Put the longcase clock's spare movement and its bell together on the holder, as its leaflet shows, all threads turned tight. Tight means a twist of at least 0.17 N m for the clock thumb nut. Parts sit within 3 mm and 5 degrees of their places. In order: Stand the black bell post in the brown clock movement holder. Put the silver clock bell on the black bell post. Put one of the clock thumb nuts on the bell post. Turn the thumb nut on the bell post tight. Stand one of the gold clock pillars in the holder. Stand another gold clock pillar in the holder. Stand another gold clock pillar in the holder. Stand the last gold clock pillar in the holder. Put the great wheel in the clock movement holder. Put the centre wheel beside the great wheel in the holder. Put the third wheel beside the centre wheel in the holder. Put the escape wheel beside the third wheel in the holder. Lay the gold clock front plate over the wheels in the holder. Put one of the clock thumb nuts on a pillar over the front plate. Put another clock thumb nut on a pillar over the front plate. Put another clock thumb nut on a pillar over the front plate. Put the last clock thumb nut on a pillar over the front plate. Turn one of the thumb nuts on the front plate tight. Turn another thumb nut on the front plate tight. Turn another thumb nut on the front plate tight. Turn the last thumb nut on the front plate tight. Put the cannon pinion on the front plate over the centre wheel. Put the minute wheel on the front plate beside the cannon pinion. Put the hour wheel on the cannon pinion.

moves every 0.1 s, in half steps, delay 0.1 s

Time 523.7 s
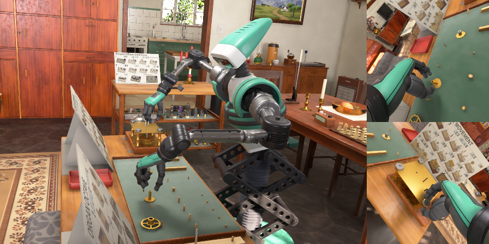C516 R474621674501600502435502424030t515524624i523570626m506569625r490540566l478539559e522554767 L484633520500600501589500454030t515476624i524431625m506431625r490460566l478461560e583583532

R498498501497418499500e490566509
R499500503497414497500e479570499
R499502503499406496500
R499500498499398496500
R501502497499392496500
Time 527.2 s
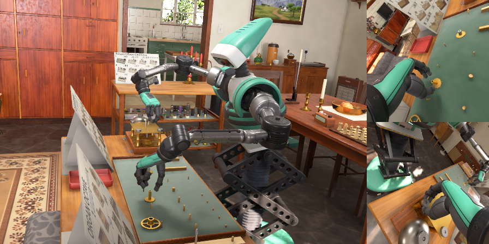C516 R473621674502600501564500423017t514529624i524562625m506561625r490540559l479540554e506560749 L484633520500600501589500454030t515476624i524431625m506431625r490460566l478461560e583583532

R503500503501610502500r500501498l500501498
R503498501499608503500e560466554
R504498501499598503500
R504498501499588503500t504515496i498490497r500501499l500501499
R504500501500582500500
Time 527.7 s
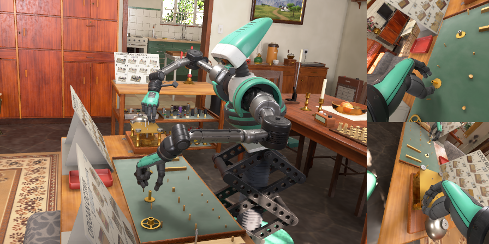C516 R473621674502600501477501403017t515530624i524563625m506561625r490541557l478541551e520552765 L484633520500600501589500454030t515476624i524431625m506431625r490460566l478461560e583583532

R504500499500576500500e518462496
R504500499501572502500r499502499e506488498
R504500499503572501500e492512501
R504500499502584499500e474528492
R504500499503596501500
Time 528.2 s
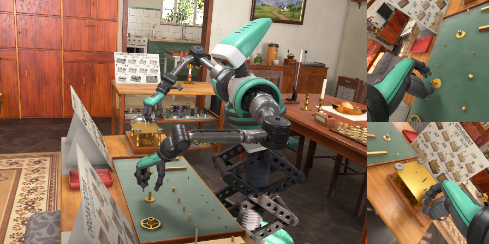C516 R473621674502600500421502439017t515530624i524562625m506561625r490543556l478541551e523547765 L484633520501600501589500454030t515476624i524431625m506431625r490460566l478461560e583583532

R504500499503604501500
R503500497503608501500
R501500497503610501500
R502500499503610501500e451476396
R502500499503610501500
